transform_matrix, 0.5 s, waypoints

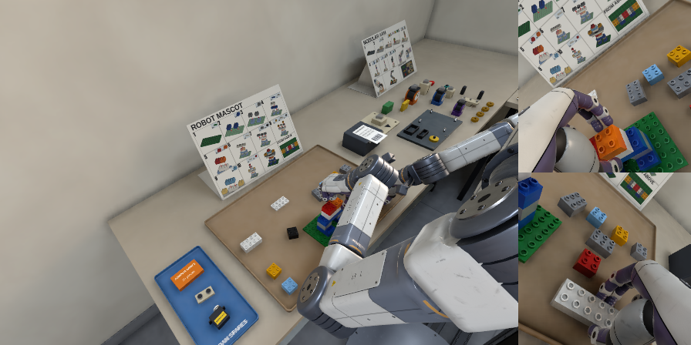R 366 -222 23, 0 0 -100, 100 -3 0, 27, tips 15 25 125, 24 67 125, 6 67 125, -10 40 66, -22 39 59. L 424 -44 106, 0 0 -100, -100 -2 0, 40, tips 14 -19 124, 24 -74 125, 6 -74 125, -10 -42 57, -22 -41 51. Base. Camera 114 481 784, 58 -45 -68, -66 -74 -8
right matrix: 0.032 0.999 -0.001 0.366 0.999 -0.032 -0.004 -0.222 -0.004 -0.001 -1.000 0.023; gripper: 0.027; thumb: 0.015 0.025 0.125; index: 0.024 0.067 0.125; middle: 0.006 0.067 0.125; ring: -0.010 0.040 0.066; little: -0.022 0.039 0.059
left matrix: 0.024 -1.000 0.001 0.424 -1.000 -0.024 0.001 -0.044 -0.001 -0.001 -1.000 0.106; gripper: 0.040; thumb: 0.014 -0.019 0.124; index: 0.024 -0.074 0.125; middle: 0.006 -0.074 0.125; ring: -0.010 -0.042 0.057; little: -0.022 -0.041 0.051
base: 0.000 0.000 0.000

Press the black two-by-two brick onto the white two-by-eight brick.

right matrix: 0.033 0.999 -0.002 0.366 0.999 -0.033 -0.004 -0.223 -0.004 -0.002 -1.000 0.029; gripper: 0.010; thumb: 0.020 0.067 0.105; index: 0.021 0.044 0.117; middle: 0.005 0.047 0.116; ring: -0.010 0.040 0.060; little: -0.020 0.039 0.055
left matrix: -0.178 -0.984 0.002 0.448 -0.984 0.178 0.001 0.012 -0.001 -0.002 -1.000 0.142; gripper: 0.048; thumb: 0.015 -0.015 0.124; index: 0.024 -0.078 0.125; middle: 0.006 -0.079 0.125; ring: -0.010 -0.040 0.064; little: -0.022 -0.039 0.058
